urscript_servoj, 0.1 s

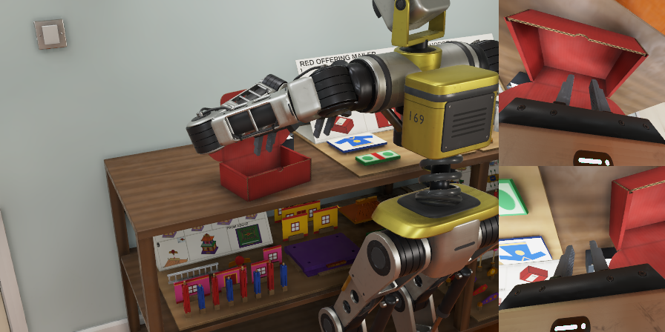R joints 55 19 -62 103 43 -98 59, 469 -31 120, 34 8 -94, -13 99 4, 30. L joints 57 49 -66 120 53 -90 70, 442 187 120, 34 1 -94, -11 99 -4, 30. Torso joints 392. Base. Camera -946 897 718, 83 -40 -38, -45 -89 -4
servoj([0.9668, 0.3278, -1.0894, 1.7946, 0.7441, -1.7087, 1.0337]) # right
rq_move(185) # right
servoj([1.0009, 0.8595, -1.1527, 2.0866, 0.9206, -1.5664, 1.2225]) # left
rq_move(185) # left
set_torso([0.392])
set_base([0.000, 0.000, 0.0000])

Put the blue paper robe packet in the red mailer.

servoj([0.9309, 0.5288, -1.0339, 1.8738, 0.8117, -1.6482, 0.9392]) # right
servoj([1.0349, 0.6335, -1.2037, 1.9995, 0.8570, -1.6503, 1.3134]) # left
set_torso([0.394])
set_base([0.000, 0.000, 0.0002])
